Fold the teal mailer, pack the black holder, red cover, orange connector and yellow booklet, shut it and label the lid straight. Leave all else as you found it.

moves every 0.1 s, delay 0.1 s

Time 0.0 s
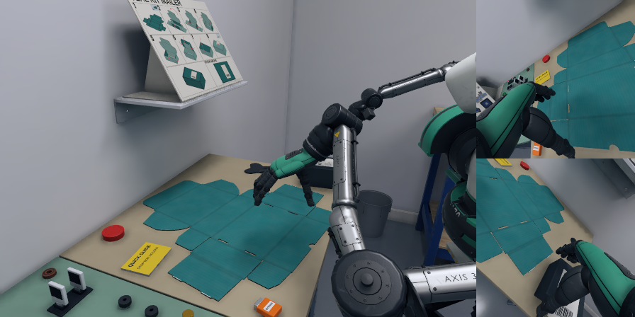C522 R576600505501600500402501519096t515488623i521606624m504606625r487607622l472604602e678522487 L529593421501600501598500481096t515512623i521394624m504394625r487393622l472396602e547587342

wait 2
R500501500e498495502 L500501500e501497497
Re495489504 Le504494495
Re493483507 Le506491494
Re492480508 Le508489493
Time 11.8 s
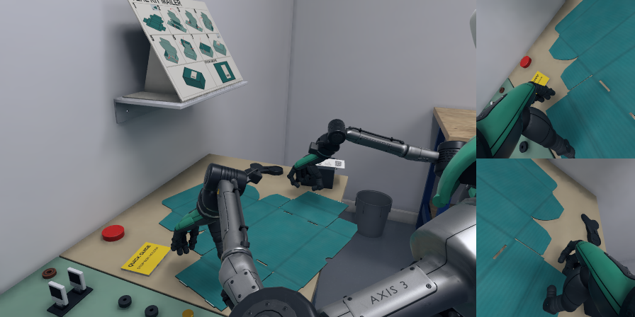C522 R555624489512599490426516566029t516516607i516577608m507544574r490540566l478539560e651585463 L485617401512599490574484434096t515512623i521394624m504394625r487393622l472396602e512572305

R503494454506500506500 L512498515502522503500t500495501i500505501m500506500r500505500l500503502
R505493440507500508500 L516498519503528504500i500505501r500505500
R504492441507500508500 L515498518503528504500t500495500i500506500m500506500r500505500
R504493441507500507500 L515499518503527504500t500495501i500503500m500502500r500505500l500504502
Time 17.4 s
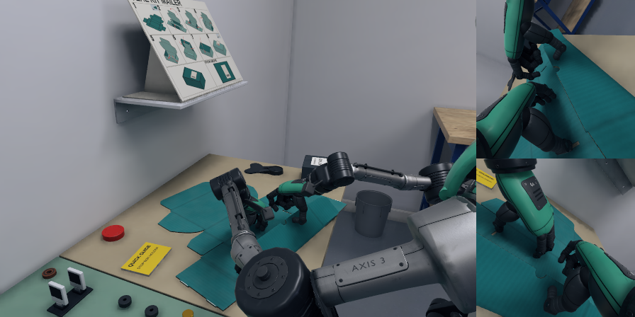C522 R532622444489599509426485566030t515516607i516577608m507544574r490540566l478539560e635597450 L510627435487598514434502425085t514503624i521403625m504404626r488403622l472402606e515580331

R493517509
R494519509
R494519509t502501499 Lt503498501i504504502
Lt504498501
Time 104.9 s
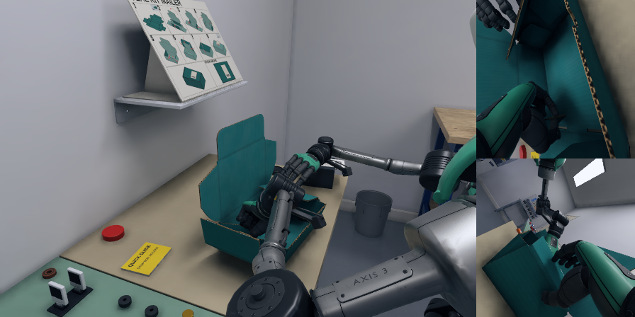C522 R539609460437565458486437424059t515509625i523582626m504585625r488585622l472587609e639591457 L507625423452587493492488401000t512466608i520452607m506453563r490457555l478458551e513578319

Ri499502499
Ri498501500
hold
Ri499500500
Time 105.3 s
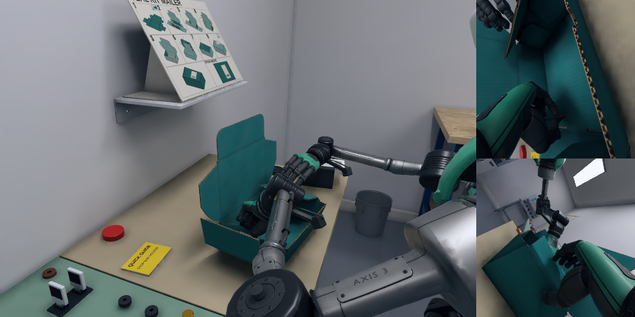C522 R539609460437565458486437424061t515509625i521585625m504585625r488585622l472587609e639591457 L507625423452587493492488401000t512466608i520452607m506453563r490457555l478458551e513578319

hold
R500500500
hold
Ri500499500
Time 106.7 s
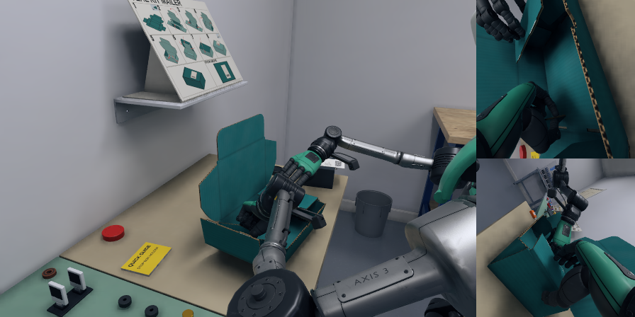C522 R537611458446584491462467414063t515509625i519590625m504585625r488585622l472587609e648588461 L507625422452587493492488401000t512466608i520452607m506453563r490457555l478458551e513578319

R495520498511505492500i502489501
Ri503486501
R497521501i504484501
Ri505483501
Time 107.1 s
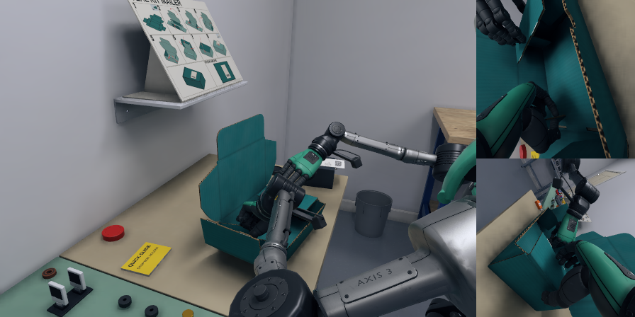C522 R537611458450586501456475414064t515509625i517593624m504585625r488585622l472587609e648587462 L507625422452587493492488401000t512466608i520452607m506454563r490457555l478458551e513578319

Ri505481501
R498518502502500496500i506480501
R500513504497496500500i506479501
R502508506493493503500i506478501 Lt507475480i503513490
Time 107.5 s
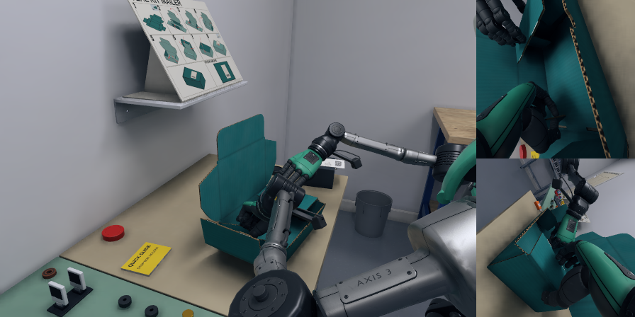C522 R537611458449586498457472414064t515509625i517591624m504585625r488585622l472587609e648588461 L507625422452587493492488401000t512466608i520452607m506454563r490457555l478458551e513578319

R504502507490492505500i505477500e496502498
R506498508489492507500i505478499
R507497509487491509500i504483498
R509499512486490510500i502491499
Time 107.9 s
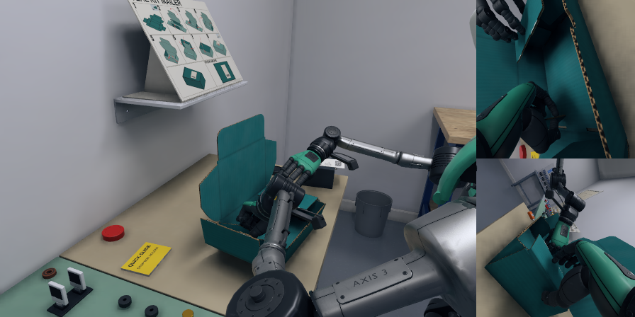C522 R537610459443580481468457416057t515509625i522577626m504585625r488585622l472587609e646589460 L507625422452587493492488401000t511465608i520452607m506454563r490457555l478458551e513578319

R512503517484490510500i501497499
R515506522486492509500i500502500
R517510526490494507500i500505501
R519508528i499506501
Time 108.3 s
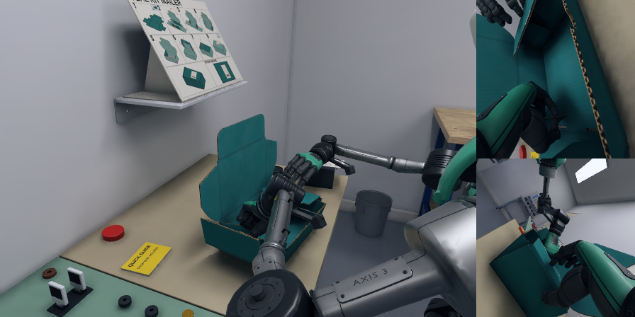C522 R542610464437565458485437424054t515509625i524571625m504585625r488585622l472587609e640590458 L508625423452587493492488401000t511465608i520452607m506454563r490457555l478458551e513578319

R522503527500499500500i499506500
R524489522503501498500i499506500
R527473515505503497500i500505500e532493511
R530468501506503498500i499504500e546496507
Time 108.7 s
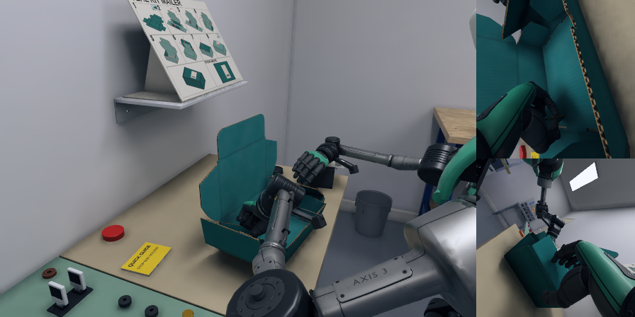C522 R550611475436563455488435425058t515509625i523580625m504585625r488585622l472587609e640587461 L508625423452587493492488401000t511465608i520452607m506453563r490457555l478458551e513578319

R536475484505502500500i498503500
R538487469503500502500
R539495462502500503500
R533501458502499503500e553501484
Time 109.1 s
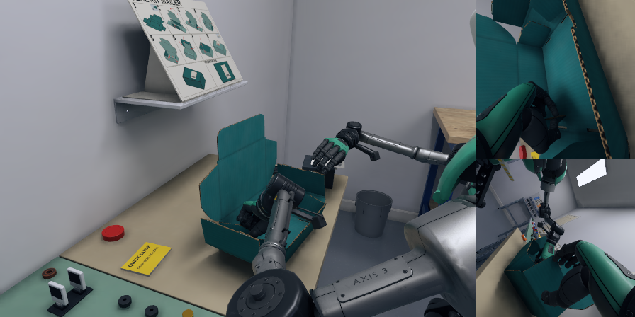C522 R564601471435566462485440421060t515509625i521584626m504585625r488585622l472587609e661587461 L508625423452587493492488401000t511465608i520452607m506453563r490457555l478458551e513578319

R525504455501499503500e545499483
R509507453500499503500e528503484
R491511453499499502500e508510486
R477513454498499502500e493516489
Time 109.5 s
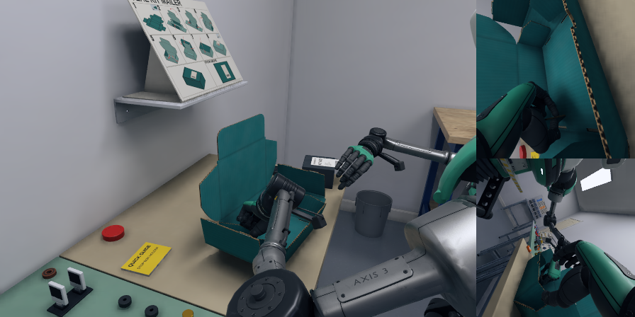C522 R574602451432564464488442419060t515509625i521584626m504585625r488585622l472587609e680589453 L508625423452587493492488401000t511465608i520452607m506453563r490457555l478458551e513578319

R472513455498499501500
R470513457 Li503513491
R467513460499499501500
R473510470
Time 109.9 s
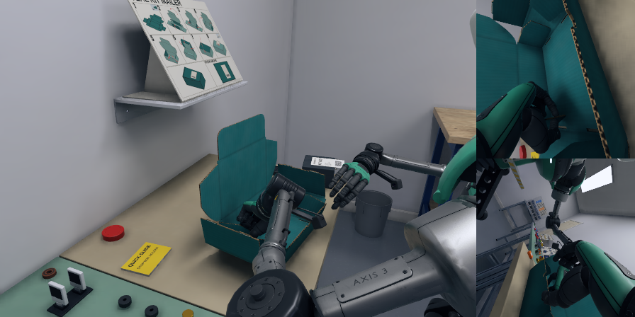C522 R564607434432563462489440420060t515509625i521584626m504585625r488585622l472587609e675594450 L508625423452587493492488401000t511465608i520452607m506453563r490457555l478458551e513578319

R485505484
hold
hold
hold
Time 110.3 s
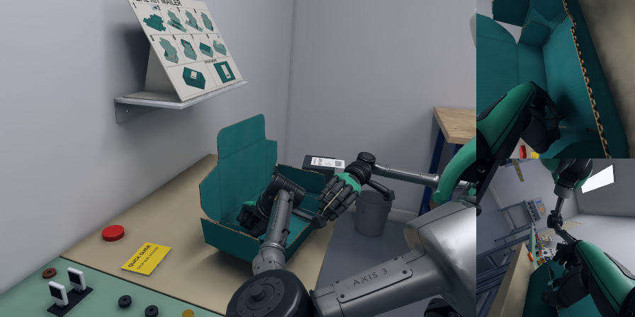C522 R557609426432562461490440421060t515509625i521584626m504585625r488585622l472587609e669598448 L508625423452587493492488401000t511465608i520452607m506453563r490457555l478458551e513578319

hold
R494501506
R490501511
R489501511
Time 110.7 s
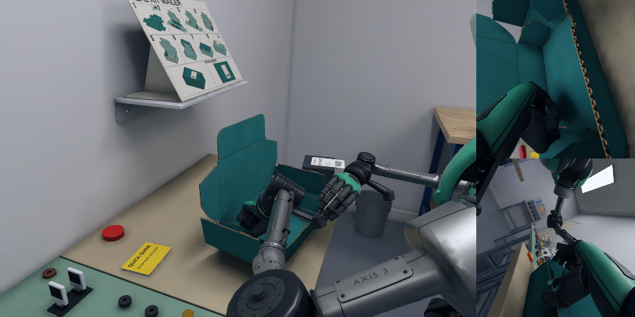C522 R556610427432562461490440421060t515509625i521584626m504585625r488585622l472587609e669599448 L508625423452587493492488401000t511465608i520452607m506453563r490457555l478458551e513578319

R491500508
R492500506
R493500504
R495500502
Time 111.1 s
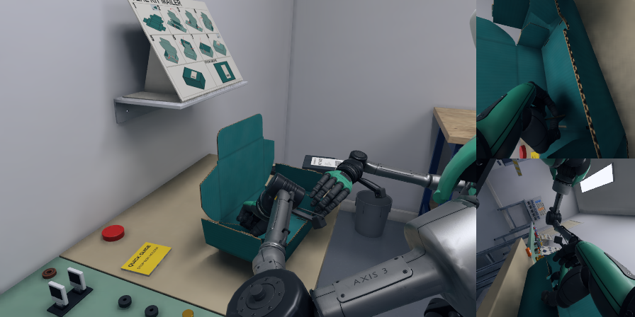C522 R552610431432562461490440421060t515509625i521584626m504585625r488585622l472587609e663599449 L507625423452587493492488401000t511465608i520452607m506453563r490457555l478458551e513578319

hold
hold
hold
R518497511500497500500e512492506
